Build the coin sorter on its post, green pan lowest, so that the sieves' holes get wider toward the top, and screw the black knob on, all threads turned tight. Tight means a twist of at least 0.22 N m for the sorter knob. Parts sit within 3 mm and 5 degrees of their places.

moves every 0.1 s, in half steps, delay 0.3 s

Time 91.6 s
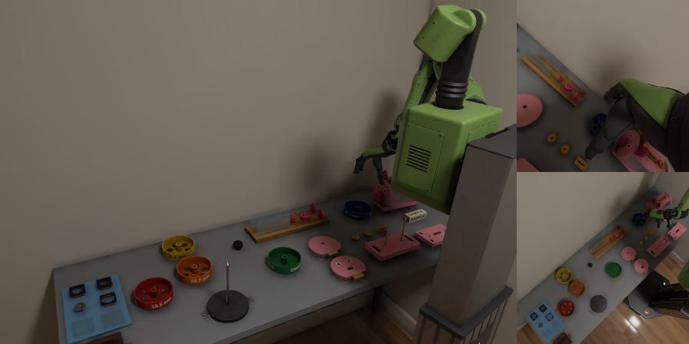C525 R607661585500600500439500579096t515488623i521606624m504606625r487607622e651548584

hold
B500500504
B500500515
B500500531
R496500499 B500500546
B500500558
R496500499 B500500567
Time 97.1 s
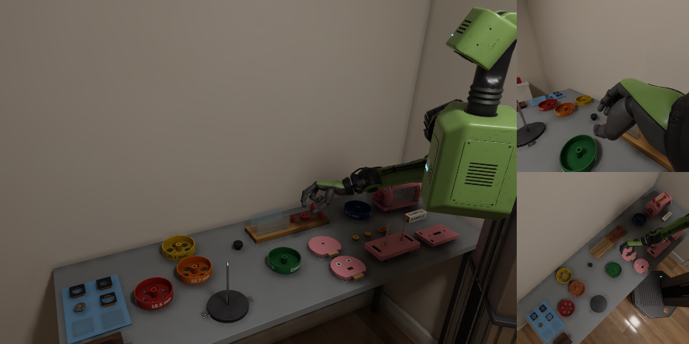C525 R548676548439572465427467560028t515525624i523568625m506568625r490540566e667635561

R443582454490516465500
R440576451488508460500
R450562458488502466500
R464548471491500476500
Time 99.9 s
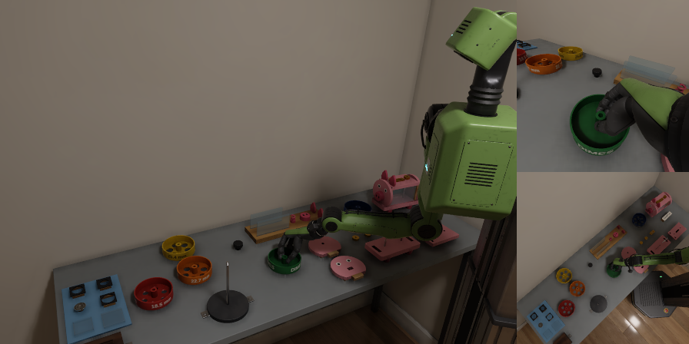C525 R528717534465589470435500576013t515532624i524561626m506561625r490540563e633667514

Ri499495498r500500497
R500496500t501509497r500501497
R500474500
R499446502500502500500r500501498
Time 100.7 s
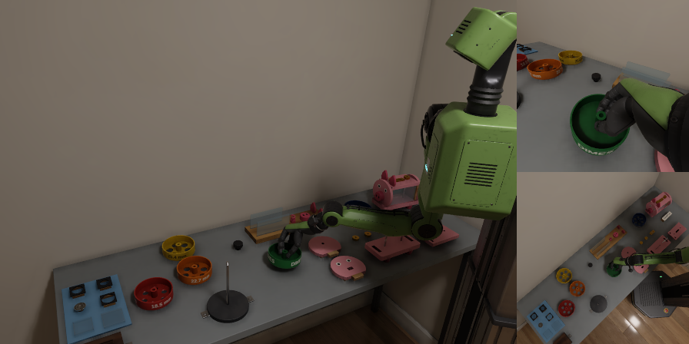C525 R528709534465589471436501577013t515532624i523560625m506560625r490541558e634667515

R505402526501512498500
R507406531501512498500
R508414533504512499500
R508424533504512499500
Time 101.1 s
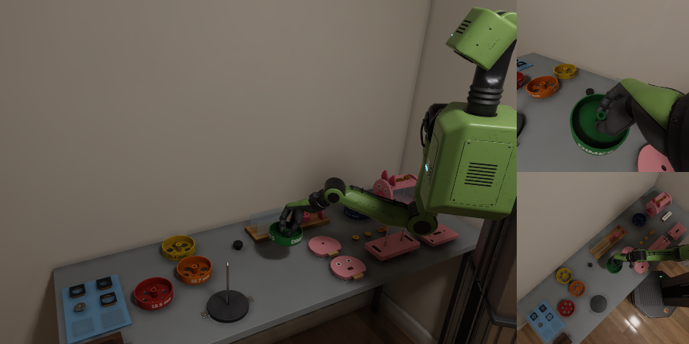C525 R529686539464589473443502582013t515532624i523560625m507560625r490543556e631666522

R508442529504512499500
R506458521502510499500
R503478512
hold
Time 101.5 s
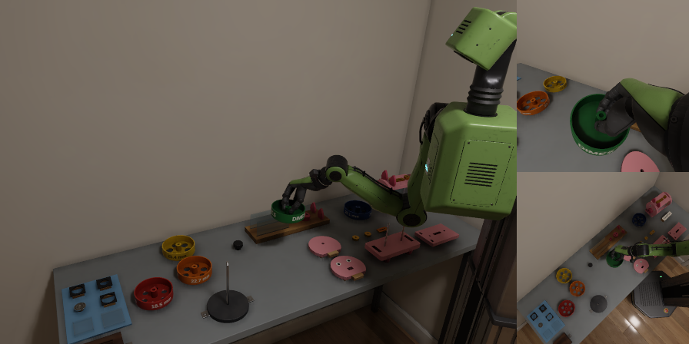C525 R530670546462590479451500587013t515533624i523560625m507560625r490543556e626663531

hold
hold
B500500504
B500500512
B500500518
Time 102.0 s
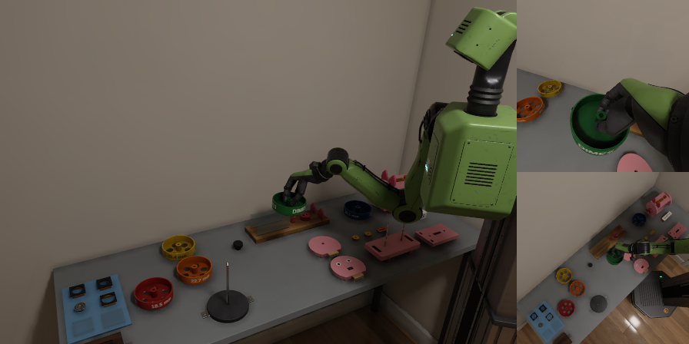C525 R531668547462590480453500588013t515533624i523560625m507560625r490543556e625663533

B500500515
B503500511
Ri499495499m499494498 B510500517
B519501535
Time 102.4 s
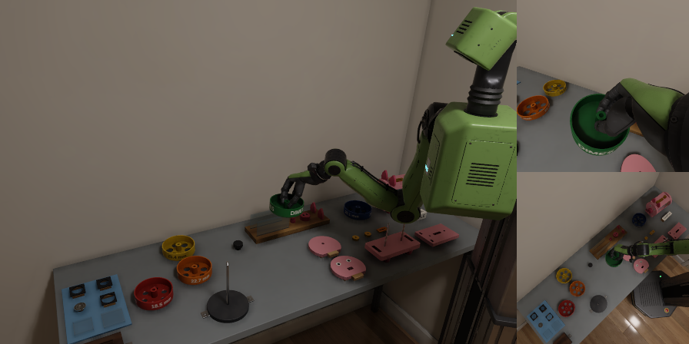C525 R528668544463590479450500587013t515533624i523560625m507560625r490543556e623663532

R494502500 B527501555
R489502497 B533502568
R493502496 B536503575
B537503576
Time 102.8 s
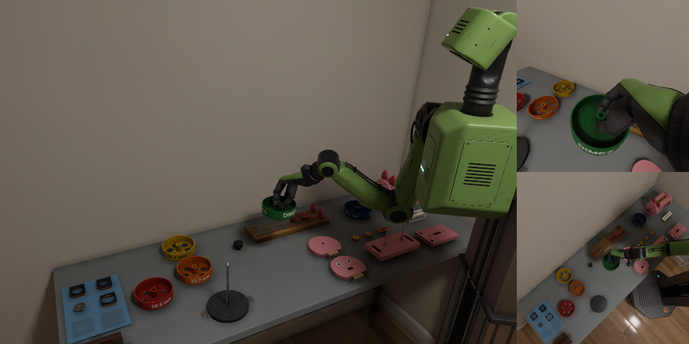C525 R519667538464590476445500583013t515533624i523561626m506560625r490543556e616663532

B535503571
B530503561
B523502548
B515502529
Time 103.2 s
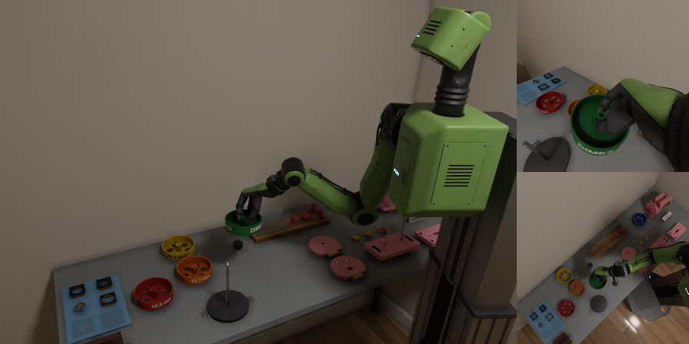C525 R490668514470590470429500571013t515533624i523561626m506560625r490543556e588663528

hold
R507496504
hold
R502498501500500500500
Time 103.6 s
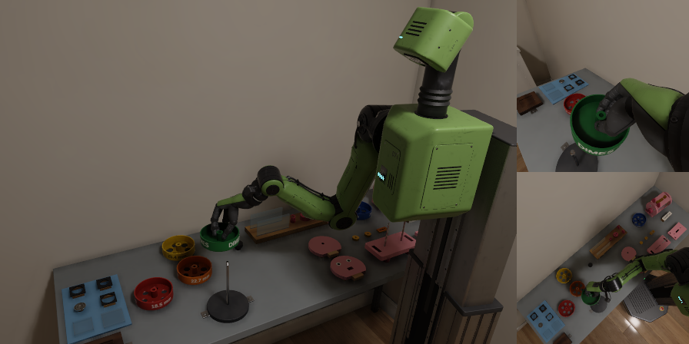C525 R475668497474590466421500562013t516533624i523561626m506560625r490543556e569663522

hold
hold
hold
hold
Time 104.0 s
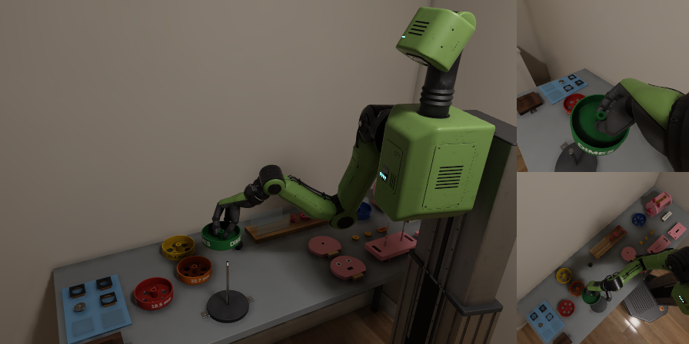C525 R477668498474590466422500562013t515533624i523561626m506560625r490543556e569663522

R507504481500490500500 B500500500
R512510457502480501500
R518512441504472501500
R521512436504470501500
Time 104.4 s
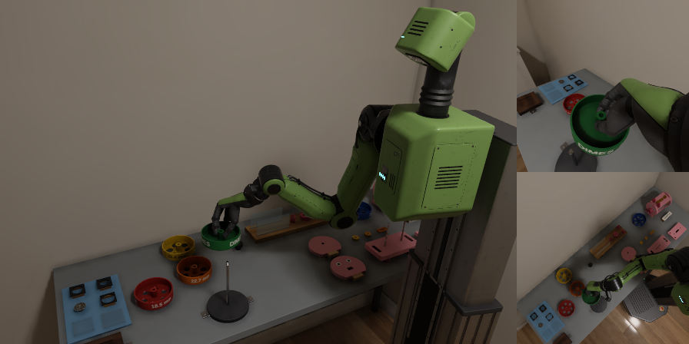C525 R477668498474590466421500562013t515533624i523561626m506560625r490543556e568663522

R519510444502474501500
R515508458501482502500
R508504477501490502500
hold
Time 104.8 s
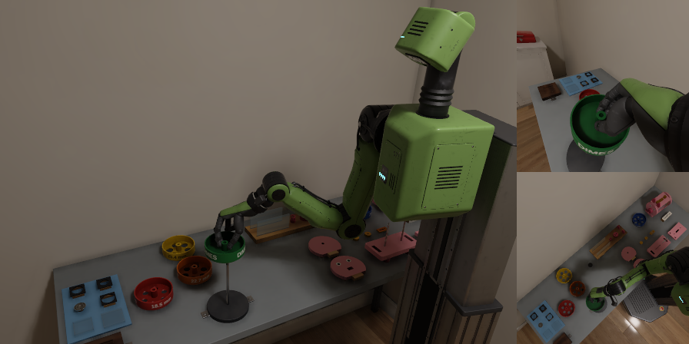C525 R481670486480591465411498545013t515533624i523561626m506560625r490543556e573665513

hold
hold
hold
R500512500
R500522500499500498500
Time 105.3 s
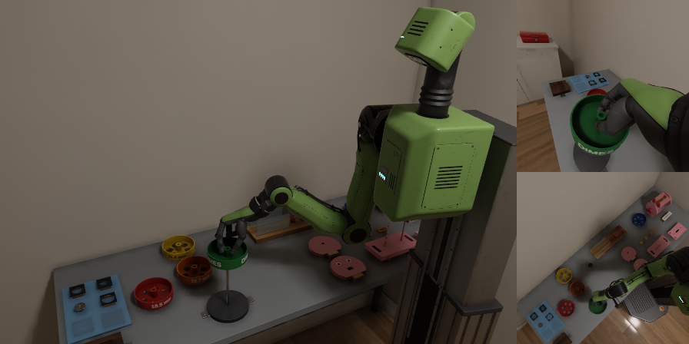C525 R482671482481591464408497539013t515533624i523561626m506560625r490543556e575666507

R502522499
R502516499
R500514500
R500512500t500510497m500494497
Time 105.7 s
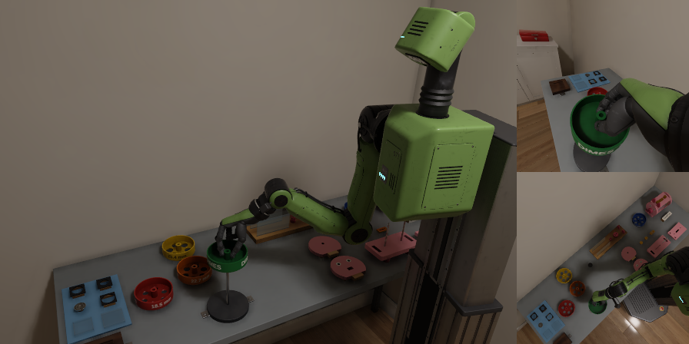C525 R482674482482591464408498539013t515533624i523561626m506560625r490543556e576666507

R500508500
hold
hold
hold
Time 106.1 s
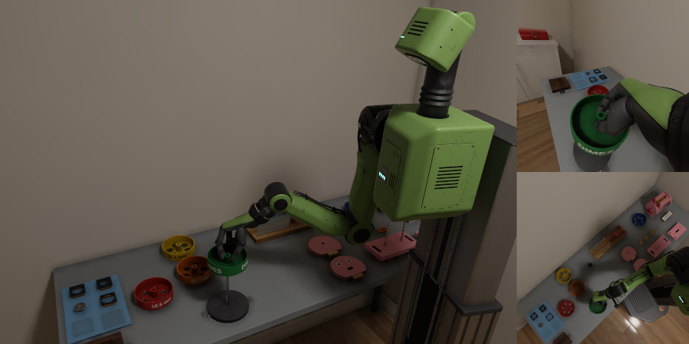C525 R482677482482591464408498539013t515533624i523560626m506560625r490543556e578667508

R500530500
R500562500500498500500
R500584500
R500588500500498500500
R500592500500498500500
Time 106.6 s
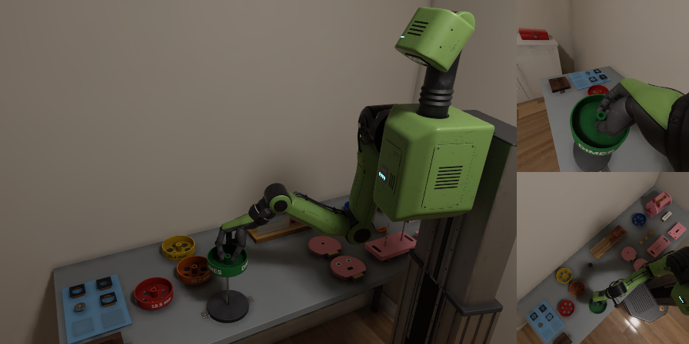C525 R482679482482591463408498539013t515533624i523560626m506560625r490543556e579667508

R500590500501498502500
R502582499
R502566501
R501546502500500500500
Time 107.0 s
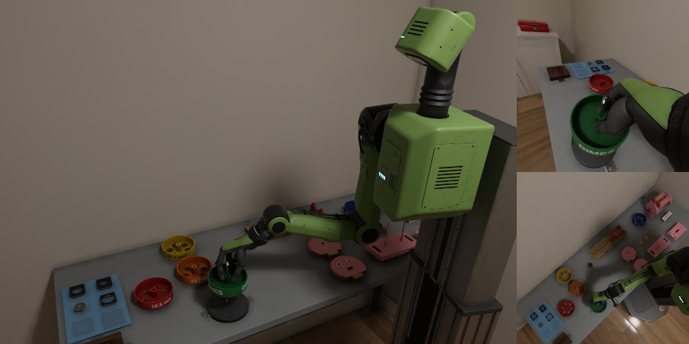C525 R482700482483591463407498537012t515533624i523560626m506560625r490543556e585667507

R501528502t500508498i500496499m500495498
R500512500t500503499i500499499m500498499
Rt500499500i500501500m500501500
Rt500498500i499502500m500502500
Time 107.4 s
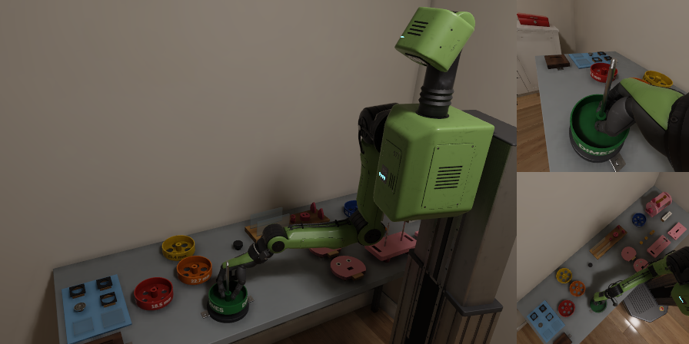C525 R482712482483591463407498536012t515533624i523560626m506560625r490543556e586667507

Rt500497500i499503500m500503500
Rm500503500
Ri500502500
Ri501502500r500499504
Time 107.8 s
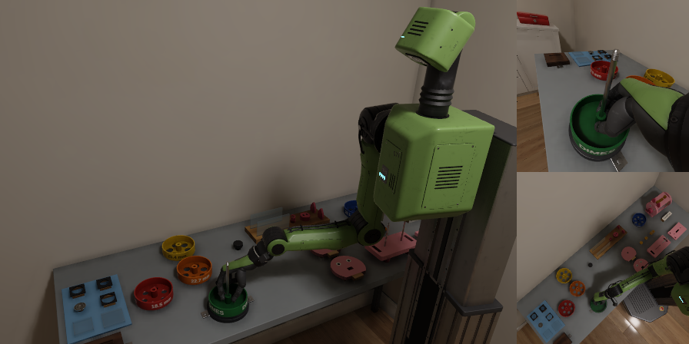C525 R482714482483591463407498536016t515531624i523562626m506562625r490543556e586667507

R500500500m500501500r500498506
Rr500497507
Rr500499506
Rr500500504
Rr500500503
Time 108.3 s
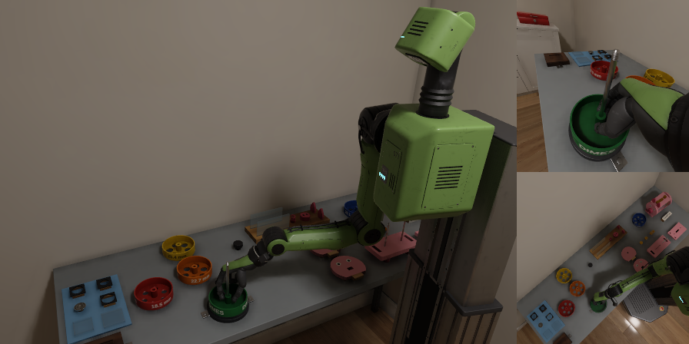C525 R482714482483591463407498536021t515529624i524565626m506564625r490542559e586667507

R500496500t500496500i500503499m500504500
R500470500
R500438500i500503500
R500412500500502500500
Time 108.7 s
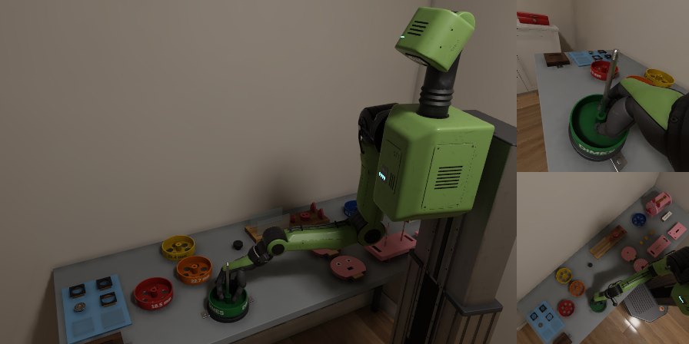C525 R482714482483591463407498536021t515529624i524566626m506565625r490540565e586667507

R500396500
R499388498500502500500
R495388497500502500500
R477398499499504504500
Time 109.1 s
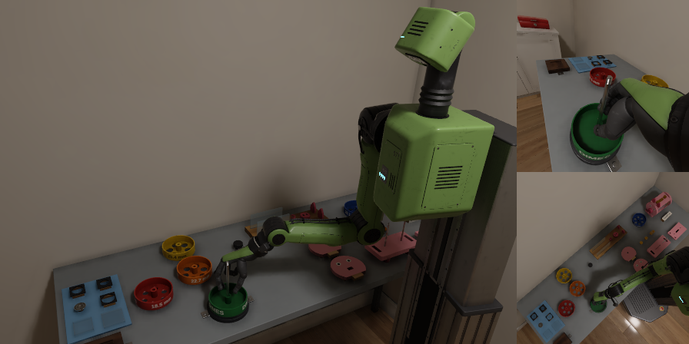C525 R482703482483591463407498537029t515525624i524569625m506569625r490540566e586667508

R455414503498506509500
R426452509498506509500
R404488514500508506500
R392514517499508502500
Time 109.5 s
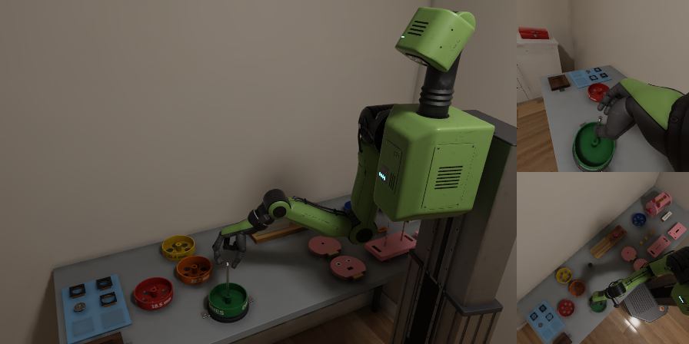C525 R479677482479591463408495540029t515525624i524569625m506569625r490540566e575666508

R391526518498510501500
R393532519498510501500
R394532521498510501500
R394536521498510499500
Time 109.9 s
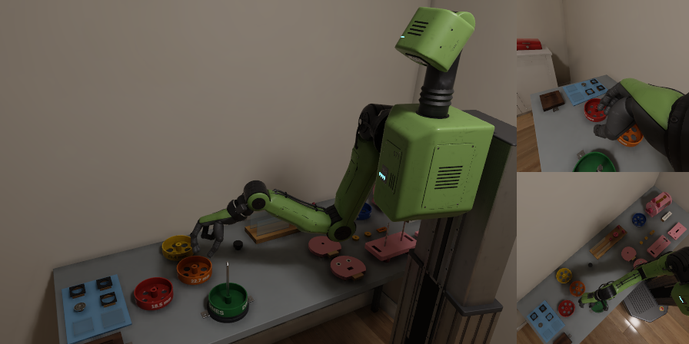C525 R462674484475590464411493544029t515525624i524569625m506569625r490540566e562664508

R399542519496510499500
R416552519495508497500
R436558517496508495500
R462556511496506495500
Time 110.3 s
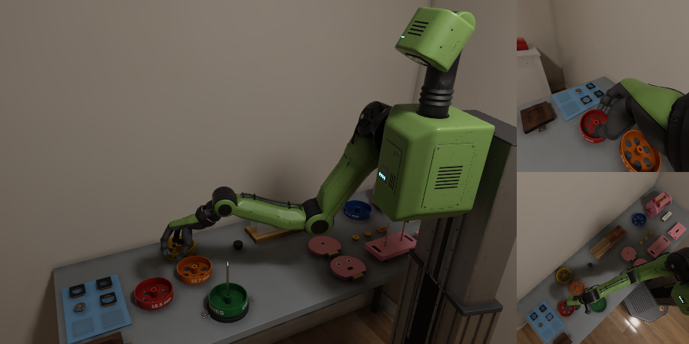C525 R436682488473589463414495551029t515525624i524569625m506569625r490540566e540655505

R483548507
R495530504499500498500
hold
hold
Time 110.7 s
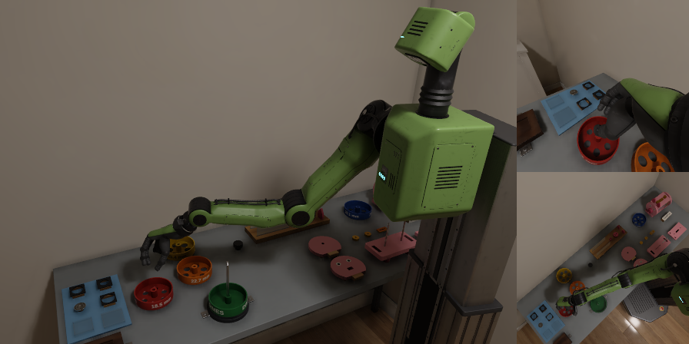C525 R424694490475589462416500555029t515525624i524569625m506569625r490540566e531649503

hold
hold
R501506502
R500518500e500518500
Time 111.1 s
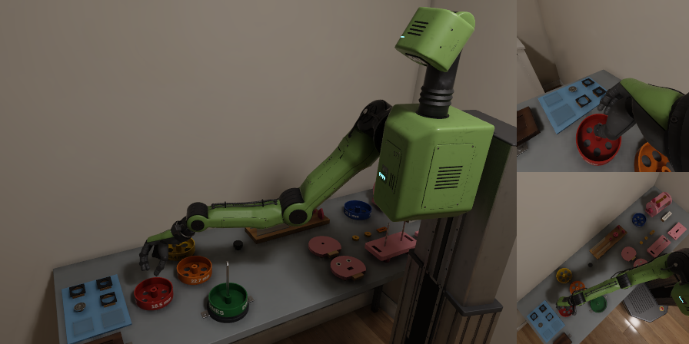C525 R424696490475589462416500555029t515525624i524569625m506569625r490540566e530648503

R500534500e500536500
R500546500500500500500e502546499
R500546500e500544500
R500538500e502542499
R502520499e500528500
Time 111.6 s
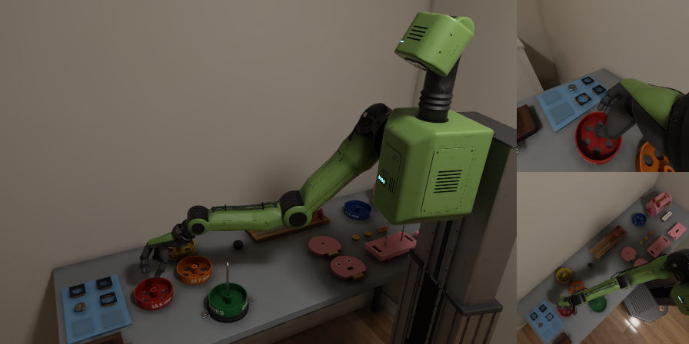C525 R424700490475589462416500555029t515525624i524569625m506569625r490540566e530652503

hold
R500498500
hold
hold
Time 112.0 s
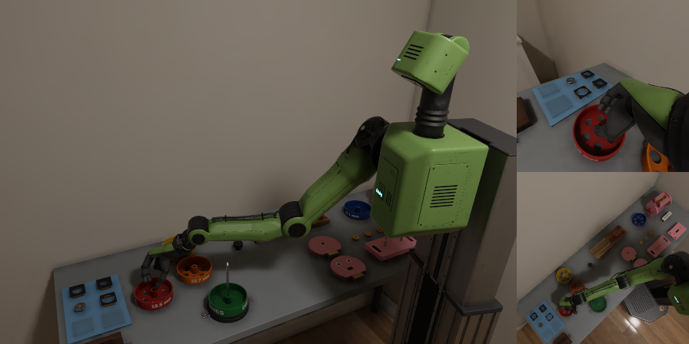C525 R424708490475589462416500555029t515525624i524569625m506569625r490540566e530660503

R500522500t500501500i500498500m500499500
R500540500t501503500
R502546499500498500500t501507499i499496499m500497499r500501498
R500534500t501500500i500499500m500501500r500501500
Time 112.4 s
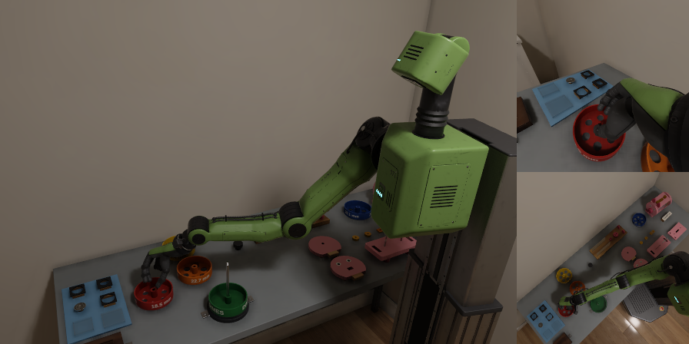C525 R424708491475589462416500555029t515525624i524569625m506569625r490540566e530660504

R500520500t500503500i500498500m500498500
Rt500499501m500498501r500499501
Rt500501500i500499500m500499500r500499500
Rt500506498i500497499m500497499r500500498
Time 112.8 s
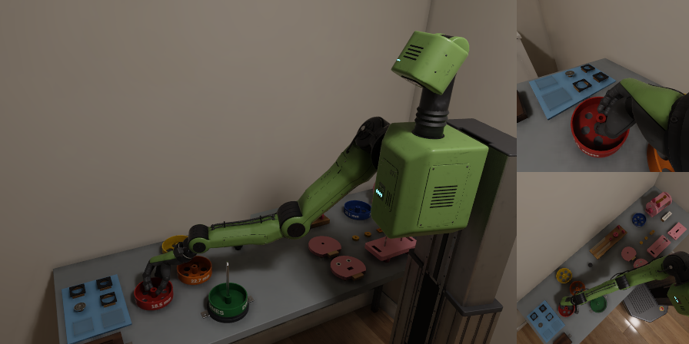C525 R424716490475589462416500554023t515529624i524566625m506568625r490541565e529659503

Rt500504500i500495500m500495500r500500501
Ri500496500m500496500r500500501
Rt500496501i500497501m500497501
Rt500501500i500501500m500501500
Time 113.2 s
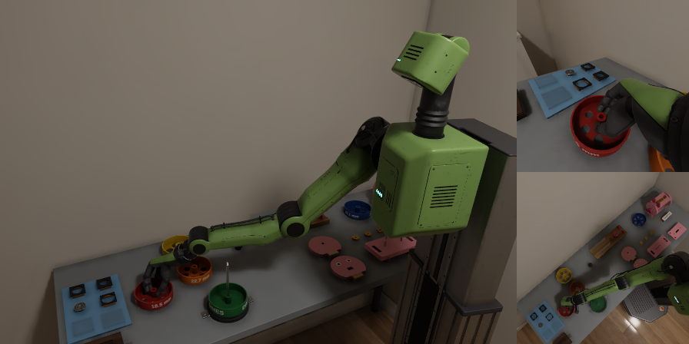C525 R424717490475589462416500554020t515530624i524565625m506566625r490540565e529659503

Rt500506498i499499499m500499499r500500498
Rt501511497i499497498m500497498r500500497
Rt501509497
Rt501508498i499494499m500495499r500500497
Rr500500497
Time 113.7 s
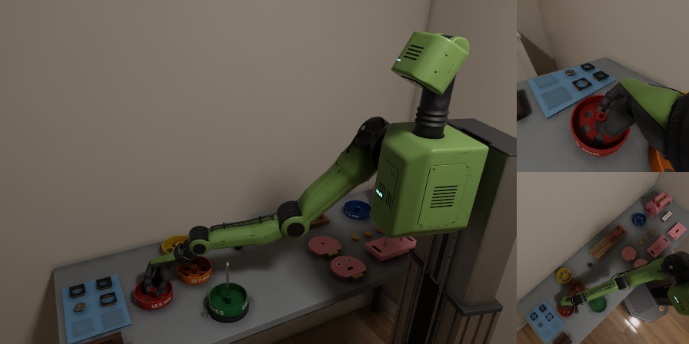C525 R424717491475589462416500554016t515532624i524562625m506563625r490540566e529659503

Rm500495498
Rr500500497
hold
R500494500m500497499r500501497
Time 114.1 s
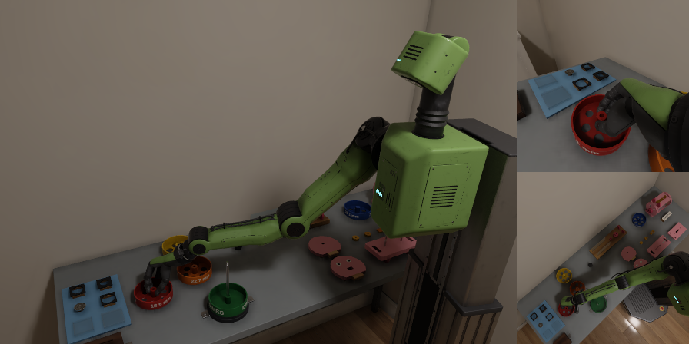C525 R424717491475589462416500554013t515533624i523561625m506562625r490540562e529659503

R502470499
R504438499501500502500t501510497m500496499r500501498
R515410495501500504500
R529400493503498503500
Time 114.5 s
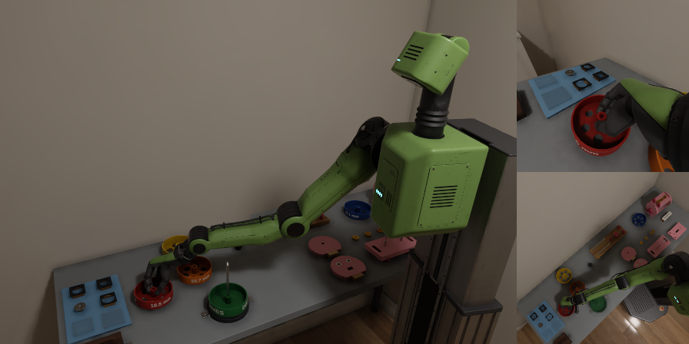C525 R424716491475589462416500554013t515533624i523560625m506561624r490541558e529659503

R547400490503496503500i500495498m500495498r500501499
R563406486503496503500
R578420483502496501500
R589430482502494499500
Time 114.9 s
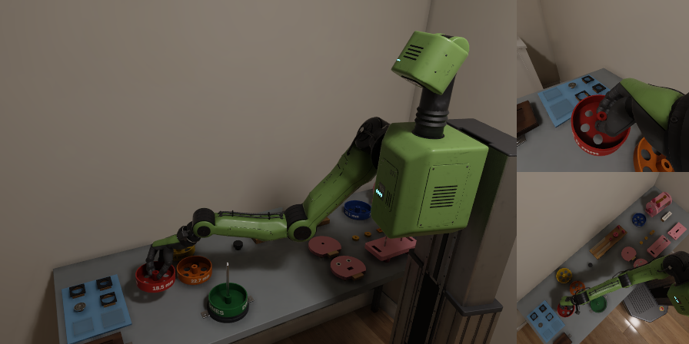C525 R428697490473589463416497554013t515533624i523560625m506561625r490541557e534663505

R596440480502494499500
R600448479501494498500
R603456480501494498500
R605460480499494498500
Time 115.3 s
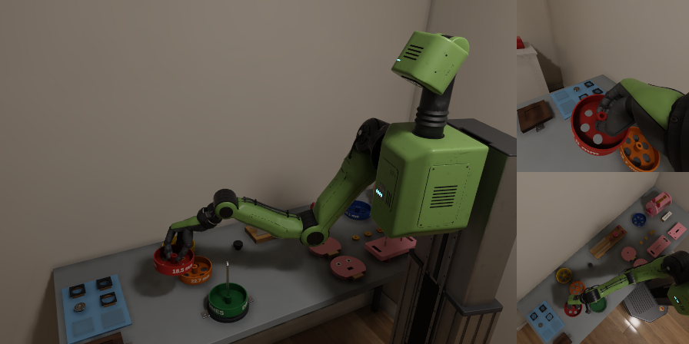C525 R445680487473589464414495551012t515533624i524560625m506561625r490542556e544669507

R603468480499494496500
R596478480498494494500
R577496484498494494500
R555508490500496492500
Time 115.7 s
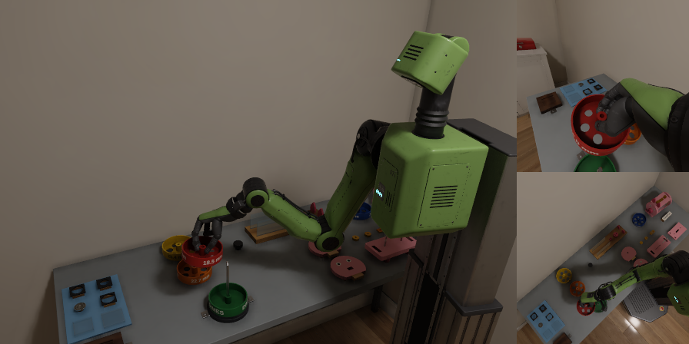C525 R470670484476590463412496547012t515533624i524560625m506561625r490542556e559675507

R529510493
hold
hold
hold
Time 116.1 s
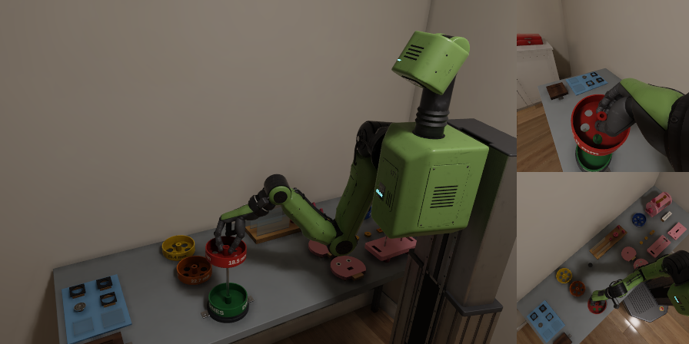C525 R482670482481590462410500544012t515533624i524560625m506561625r490542556e567677506

hold
R499506498502496499500
R498512499506494498500
R498514499507492496500
R499512498507492496500
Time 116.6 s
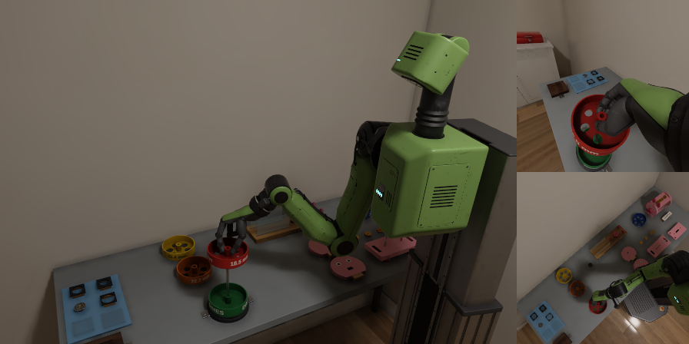C525 R482671482481590462410500544012t515533624i524560625m506561625r490542556e567677506

R499512498
R499514498
R500514500
R500514500
